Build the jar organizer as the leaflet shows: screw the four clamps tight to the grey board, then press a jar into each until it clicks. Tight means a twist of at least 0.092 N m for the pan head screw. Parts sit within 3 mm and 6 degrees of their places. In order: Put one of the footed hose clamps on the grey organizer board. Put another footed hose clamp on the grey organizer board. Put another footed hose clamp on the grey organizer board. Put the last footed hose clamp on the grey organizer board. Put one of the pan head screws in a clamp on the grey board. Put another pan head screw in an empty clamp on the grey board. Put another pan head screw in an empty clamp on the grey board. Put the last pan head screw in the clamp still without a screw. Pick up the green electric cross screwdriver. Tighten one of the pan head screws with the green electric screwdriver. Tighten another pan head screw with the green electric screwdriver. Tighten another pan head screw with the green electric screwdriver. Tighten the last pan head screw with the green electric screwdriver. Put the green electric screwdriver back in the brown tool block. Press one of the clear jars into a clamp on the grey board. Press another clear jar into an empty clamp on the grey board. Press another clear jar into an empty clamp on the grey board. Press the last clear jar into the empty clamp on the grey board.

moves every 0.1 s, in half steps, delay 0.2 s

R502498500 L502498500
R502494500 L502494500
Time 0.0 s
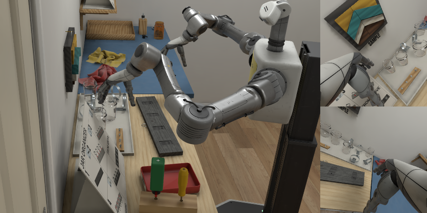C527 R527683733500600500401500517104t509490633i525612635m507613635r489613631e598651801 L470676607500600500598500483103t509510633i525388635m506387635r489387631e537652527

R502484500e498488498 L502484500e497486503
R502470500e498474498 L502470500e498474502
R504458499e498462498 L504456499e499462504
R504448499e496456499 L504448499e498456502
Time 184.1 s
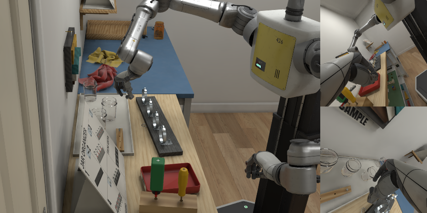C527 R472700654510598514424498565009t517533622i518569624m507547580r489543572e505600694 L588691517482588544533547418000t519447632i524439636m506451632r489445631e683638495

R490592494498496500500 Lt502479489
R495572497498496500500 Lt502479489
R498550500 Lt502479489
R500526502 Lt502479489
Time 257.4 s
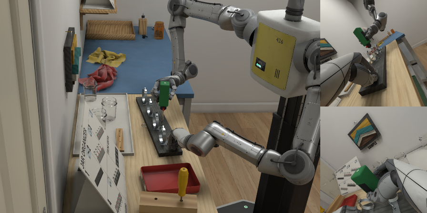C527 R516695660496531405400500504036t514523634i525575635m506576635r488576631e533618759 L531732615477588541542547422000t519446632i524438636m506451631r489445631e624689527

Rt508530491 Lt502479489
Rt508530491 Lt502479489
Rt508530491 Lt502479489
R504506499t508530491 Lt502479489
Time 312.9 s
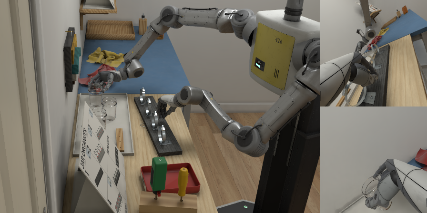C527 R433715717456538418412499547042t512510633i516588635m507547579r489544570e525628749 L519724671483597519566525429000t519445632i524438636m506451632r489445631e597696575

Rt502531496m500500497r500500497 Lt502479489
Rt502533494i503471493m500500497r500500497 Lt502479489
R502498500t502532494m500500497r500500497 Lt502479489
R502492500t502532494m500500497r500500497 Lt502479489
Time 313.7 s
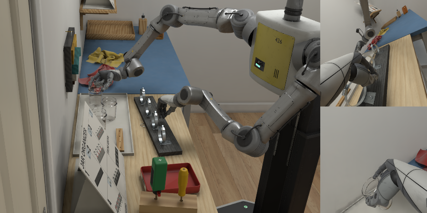C527 R433713717456538418412500547038t512512634i517586635m507547571r489545563e526626750 L519725671483597519566525429000t519445632i524438636m506451632r489445631e597696575

R504478499t502532494r500501498 Lt502479489
Rt502532494m500501498 Lt502479489
R502494500t502532494r500501499 Lt502479489
Rt502532494 Lt502479489
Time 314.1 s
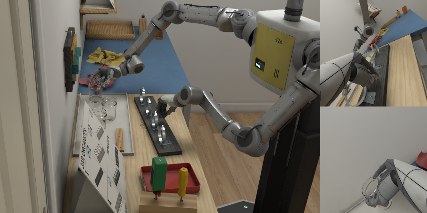C527 R433709717456538419412500547039t512512634i517586635m507548568r489546560e526623751 L519724671483597519566525429000t519445632i524438636m506451632r489445631e597696574

Rt502532494 Lt502479489
Rt502532494 Lt502479489
Rt502532494 Lt502479489
R504494499t502532494 Lt502479489
Rt502532494 Lt502479489
Rt502532494 Lt502479489
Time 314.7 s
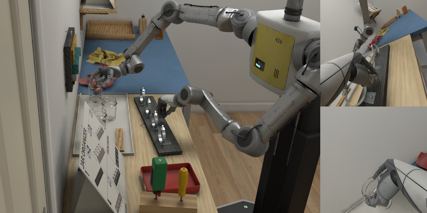C527 R433709717456538418412499547039t512512634i517586635m507548567r489546560e526623751 L519724671483597519566525429000t519445632i524438636m506451632r489445631e597696574

Rt502532494 Lt502479489
Rt502532494 Lt502479489
R506490499502500498500t502532494 L502502500t502479489
R508476498503502493500t502532494 L502512500500498502500t502479489e496496501
R512464497507504486500t502532494 L504520501t502479489e496496499
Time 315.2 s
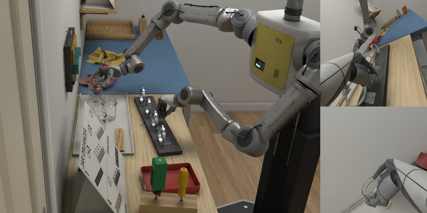C527 R434708717457539419412500547039t512512634i517586635m507548567r489546560e527622751 L519725671483597519566526430000t519445632i524438636m506451632r489445631e598696575

R517456494512506479500t502532494 L504522501500498502500t502479489e496496499
R521456493515506472500t502532494 L502520500500498500500t502479489e496496501
R523462493516506470500t502532494e522440518 L502514500500498500500t502479489e497498503
R525470493518506468500t502532494e519452514 L502508498t502479489
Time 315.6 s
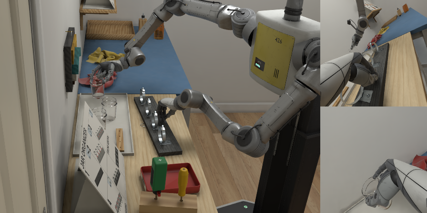C527 R436701717459550424415509551039t512512634i517586635m507548567r489546560e530609755 L519730671482597518567526430000t519445632i524438636m506451632r489445631e597695574

R525478493518506468500t502532494e522468518 L502506498t502479489
R527480490518506468500t502532494e521484520 L504506499t502479489
R528486490518506468500t502532494 L504508499t502479489
R530488485517506466500t502532494 L504508499t502479489
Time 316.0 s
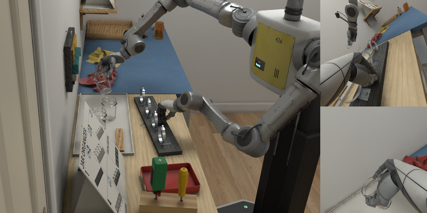C527 R441697717470568433421522557039t512512634i517586635m507548567r489546560e536601760 L519731671482597518567526431000t519445632i524438636m506452632r489445631e598696574

R527492484517506466500t502532494 Lt502480489
R526498486518506468500t502532494 Lt502480489
R525504491518508468500t502532494 L502508500t502480489
R525506493517508466500t502532494 Lt502480489
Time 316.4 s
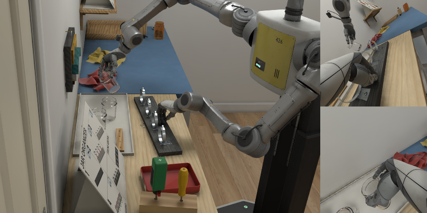C527 R447697715485581443431532564039t512512634i517586635m507548567r489546560e536598759 L519732671481596519567526431000t519445632i524438636m506452632r489445631e598696574

R523508491517506466500t502532494 Lt502480489
R521512491518506468500t502532494 Lt502480489
R521514491518508468500t502532494 Lt502480489
R521518491519508465500t502532494 Lt502480489
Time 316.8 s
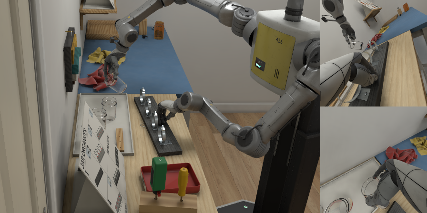C527 R453700714504589455445540573039t512512634i517586635m507548567r489546560e531597754 L519732671481596519567526431000t519445632i524438636m506452632r489445631e598696574

R521522491519506465500t502532494 Lt502480489
R521528491518506468500t502532494 Lt502480489
R519534492516506470500t502532494 Lt502480489
R517534494515506472500t502532494e459528443 Lt502480489
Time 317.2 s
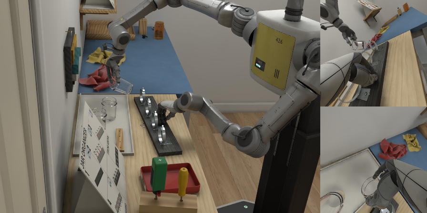C527 R457705714522591465457542580039t512512634i517586635m507548567r489546560e523601745 L519732671481596519567526431000t519445632i524438636m506452632r489445631e598696574

R513532495511504477500t502532494e464530448 Lt502480489
R512528497509504486500t502532494e476532466 Lt502480489
R516528501t502532494e489528486 Lt502480489
R517524502502500500500t502532494e497516497 Lt502480489
